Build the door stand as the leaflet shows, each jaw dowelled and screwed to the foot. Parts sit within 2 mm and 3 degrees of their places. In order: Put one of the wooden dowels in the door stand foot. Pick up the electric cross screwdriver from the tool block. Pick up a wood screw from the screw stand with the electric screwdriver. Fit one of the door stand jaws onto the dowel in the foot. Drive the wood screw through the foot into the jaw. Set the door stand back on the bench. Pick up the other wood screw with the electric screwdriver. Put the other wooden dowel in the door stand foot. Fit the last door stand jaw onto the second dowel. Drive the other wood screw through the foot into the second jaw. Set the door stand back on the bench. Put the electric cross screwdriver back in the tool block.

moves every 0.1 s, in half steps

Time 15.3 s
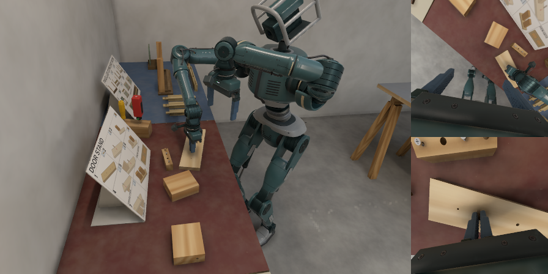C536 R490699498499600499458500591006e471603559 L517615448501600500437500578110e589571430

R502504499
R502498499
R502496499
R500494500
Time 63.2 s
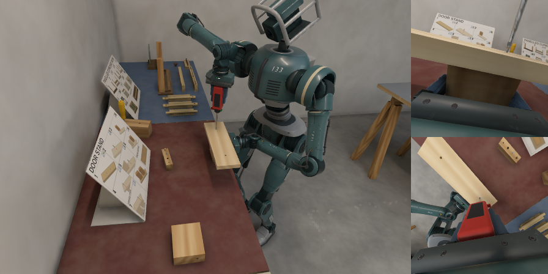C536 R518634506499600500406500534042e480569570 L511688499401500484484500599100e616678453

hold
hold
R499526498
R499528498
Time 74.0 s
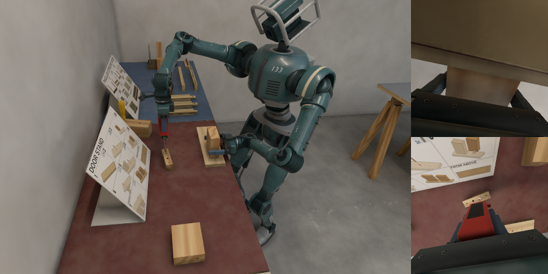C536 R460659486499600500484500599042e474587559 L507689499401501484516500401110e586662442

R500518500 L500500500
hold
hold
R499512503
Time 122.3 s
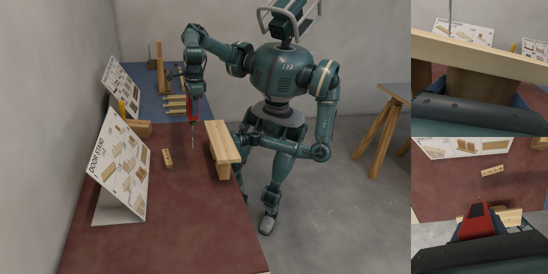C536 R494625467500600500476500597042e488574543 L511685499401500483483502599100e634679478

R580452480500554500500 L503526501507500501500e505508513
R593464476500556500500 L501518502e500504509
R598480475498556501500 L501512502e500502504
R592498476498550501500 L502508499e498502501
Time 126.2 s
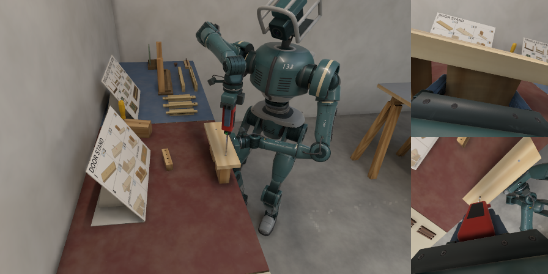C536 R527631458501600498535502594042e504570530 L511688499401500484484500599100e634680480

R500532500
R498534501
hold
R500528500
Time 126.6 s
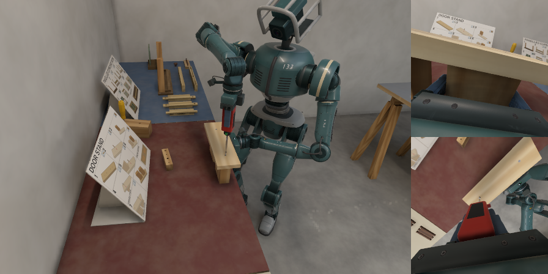C536 R527631458500600499535501594042e504571530 L511688499401500484484500599100e634680480

R500530500
R500532500
hold
R499532498
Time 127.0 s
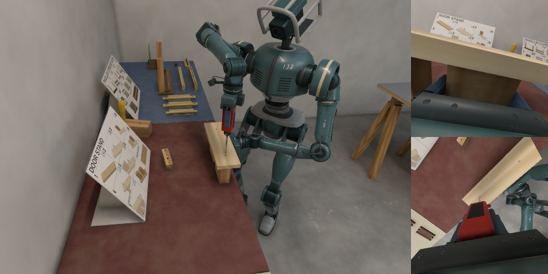C536 R527632458500600499535501594042e504571530 L511688499401500484484500599100e634680480

R499532498
hold
hold
hold
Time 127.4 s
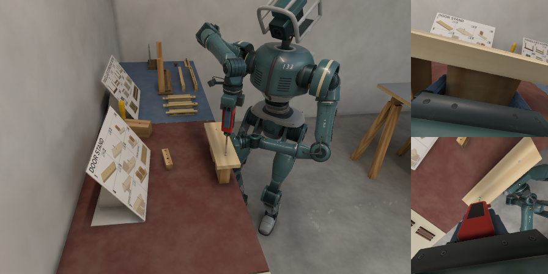C536 R527632458500600499535501594042e504571530 L511688499401500484484500599100e634680480

hold
hold
hold
R500530500
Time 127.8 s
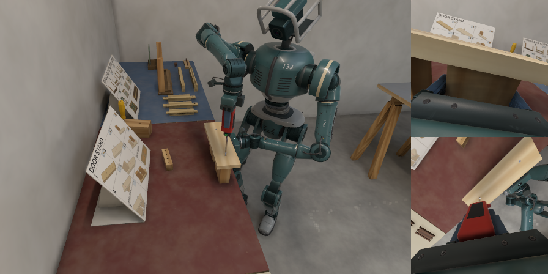C536 R527633458500600499535501594042e504571530 L511688499401500484484500599100e634680480

R500530500
R500532500
R501532497
R501534497
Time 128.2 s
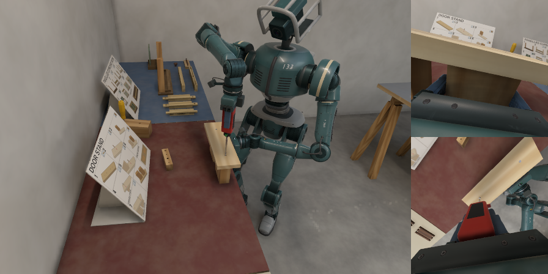C536 R527633458500600499535501594042e504571530 L511688499401500484484500599100e634680480

hold
R500534500
hold
R499534498
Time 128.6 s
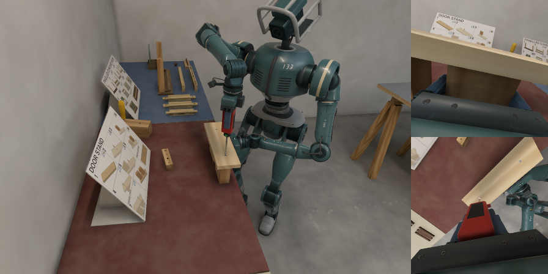C536 R527633458500600499534501594042e503571530 L511688499401500484484500599100e634680480

hold
R499534498
hold
R500534500
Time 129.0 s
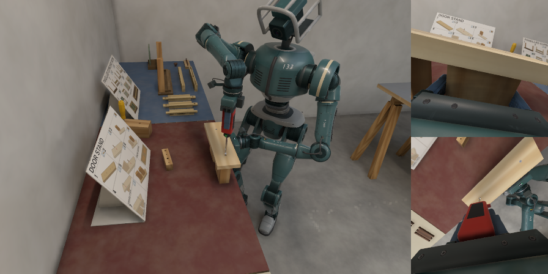C536 R527634458500600499534501594042e503572529 L511688499401500484484500599100e634680480

hold
R499534498
R499534498
hold
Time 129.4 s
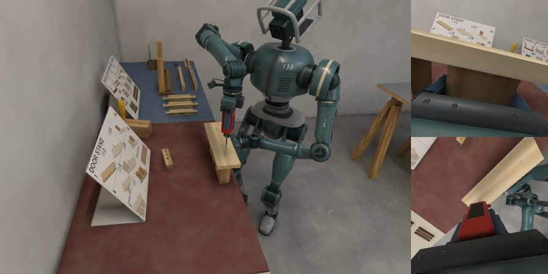C536 R527634458500600499534501594042e503572529 L511688499401500484484500599100e634680480

R502534499
hold
R499534498
R499534498
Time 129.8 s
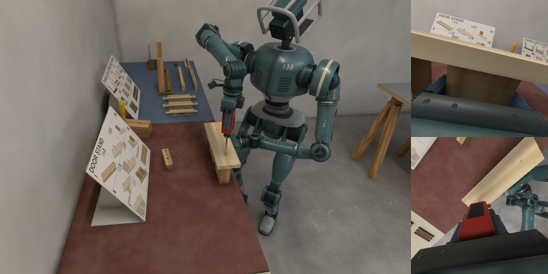C536 R527634458500600499534501594042e503572529 L511688499401500484484500599100e634680480

hold
hold
R500534500
R500534500
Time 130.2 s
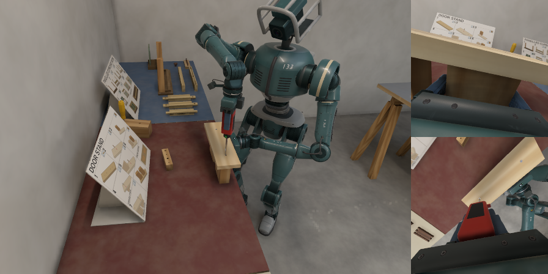C536 R527635458500600499534501594042e503572529 L511688499401500484484500599100e634680480

hold
R499534498
R499534498
hold
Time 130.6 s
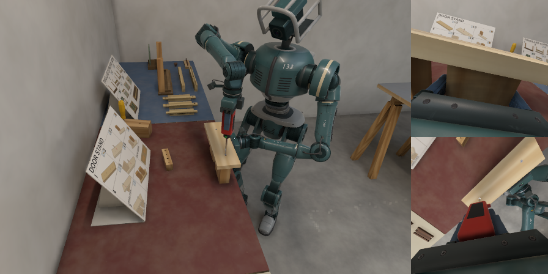C536 R527635458500600499534501594042e503572529 L511688499401500484484500599100e634680480

R502534499
R502534499
R500534500
R499534498
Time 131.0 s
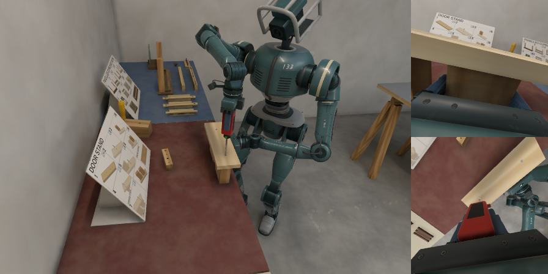C536 R527635458500600499534501594042e503572529 L511688499401500484484500599100e634680480

R499534498
R499536498
hold
hold
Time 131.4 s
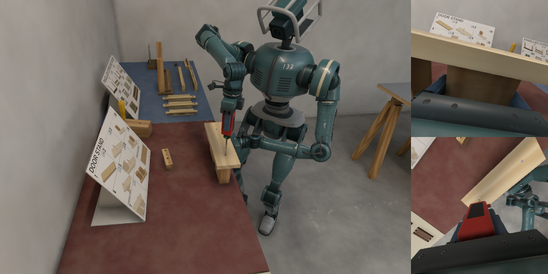C536 R527636458500600499534501594042e503572529 L511688499401500484484500599100e635680480

hold
hold
R500534500
hold
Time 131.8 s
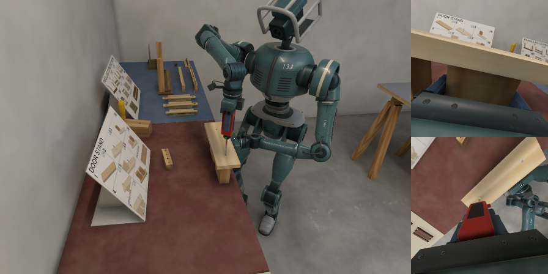C536 R527636458500600499534501594042e503572529 L511688499401500485485500599100e635680480

R499534498
R499534498
hold
R500536500
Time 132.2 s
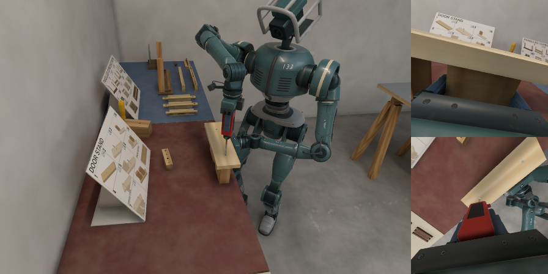C536 R527636458500600499533501594042e503573529 L511688499401500485485499599100e635680480

hold
R499534498
hold
hold
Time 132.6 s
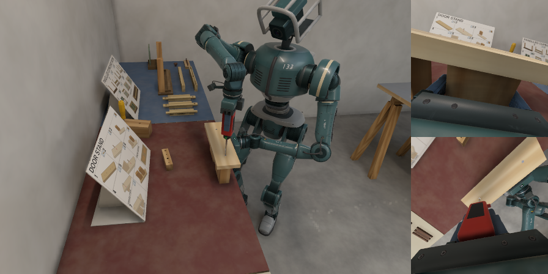C536 R527636458500600499533501594042e503573529 L511688499401500485485499599100e635680480

R500536500
hold
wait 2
R499532498
R499526498
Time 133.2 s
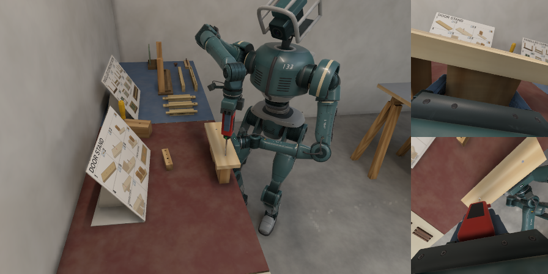C536 R527636458500600499533501594042e503572529 L511688499401500485485499599100e635680480

R500516500
R501502502
R499482503
R494460506
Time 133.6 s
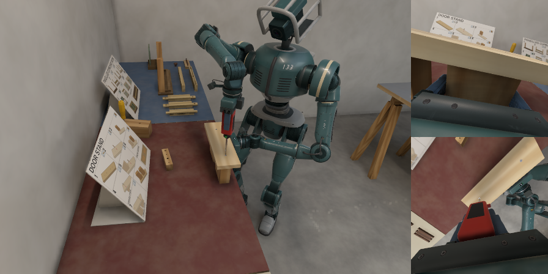C536 R526634458501600500535500594042e503572530 L511688499401500484484500599100e635680480

R482450517
R465454528500498500500 L500508500
R443470542500496500500 L500506500
R427486554500494500500e452488559 L500502500
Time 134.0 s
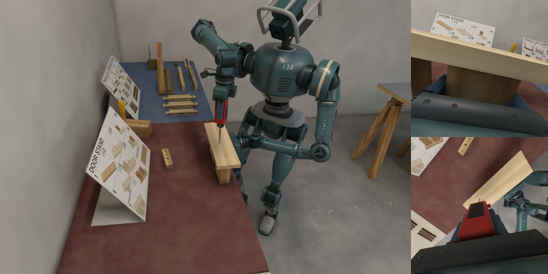C536 R518626465501600499533500594042e498569536 L511688499401500484484500599100e635680480

R412500565500494500500e444494570 L500492500493500499500
R407508572502492499500e440504575 L500480500490500498500
R401512575503492501500e440510579 L500466500480500497500
R402512576501492502500e447514580 L498460501470500495500
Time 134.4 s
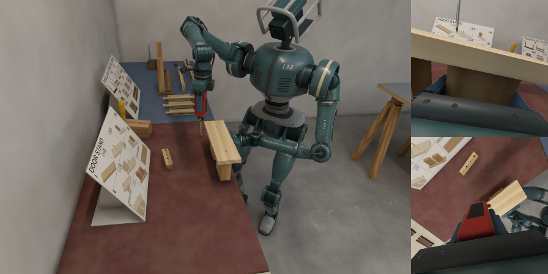C536 R497628479500600500528500596042e486569552 L511684499401501484484507598100e634679478

R404512576500494500500e453518579 L498466501460502494500
R403512574500494500500e458524579 L498472501455502492500
R403512574501492502500e465524575 L497476499449500493500
R404514576503492501500e470528572 L498482501446500492500
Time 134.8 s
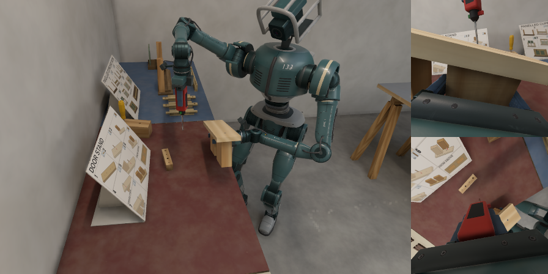C536 R477631495500600500523500597042e477574569 L511679499401500484485539591100e631675472

R404512576502492499500e475528568 L498486501446500492500
R403510574500494500500e477534569 L497490499447500490500
R403510574501494502500e478544561 L497492499447500490500
R403512574501492502500 L498492501448500491500
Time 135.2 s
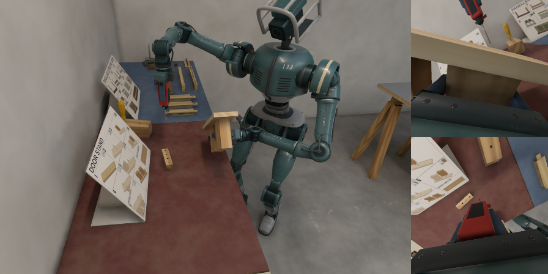C536 R456634511500600500518500598042e472581583 L510678499401501484489570570100e628671467

R403512574500492500500 L497490499448500491500
R403512574500494500500 L497490499448500491500e480476479
R403512574501494502500 L497490499448500491500e480476479
R405512573501492502500 L498492501449500493500e479478482
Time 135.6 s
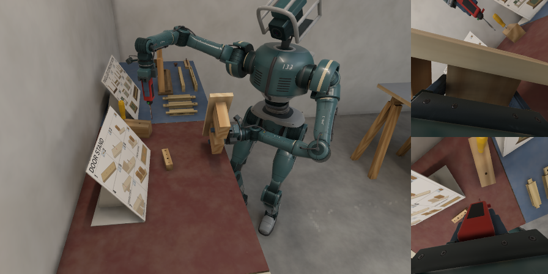C536 R436637526500600500513500599042e470588592 L510676499401501484494592539100e624666463

R411516567501492502500 L498490501451500492500e480476483
R421520560 L498490501451500492500e480476483
R437526547501496502500 L498490501452500491500e478476484
R456530532 L497492499452500491500e479476486
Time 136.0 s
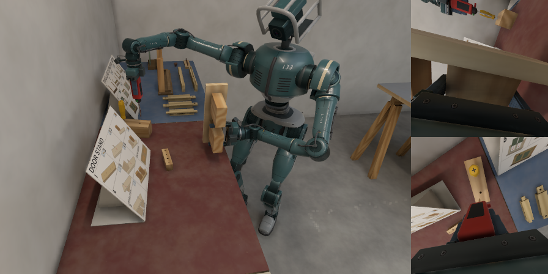C536 R420642538500600500509500600042e469592595 L509675499401501484500600503100e620661459

R476530519500498500500 L497488499451500492500e480476488
R491526509e496520502 L497490499452500494500e480476488
R498516501 L500490500453500493500e480476488
R500508500 L498490501453500493500e478474489
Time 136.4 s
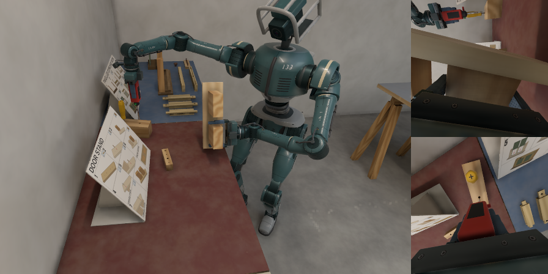C536 R418647539500600500508500600042e469595595 L509674499401501484506593465100e615656456

L498490501453500493500
L498494501453498493500
L499498498455498492500
L498500501456500494500
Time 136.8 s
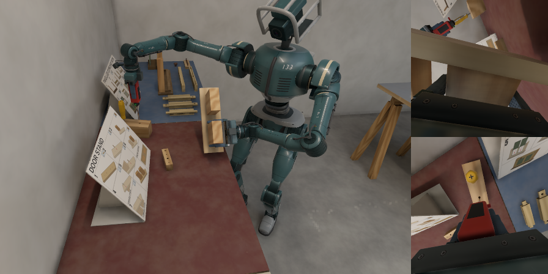C536 R418647539500600500508500600042e469595595 L508674498401501483512573433100e611651455

L497502499456500494500
L498508501455500492500e476476497
L499512498455500492500
L498514501455500492500
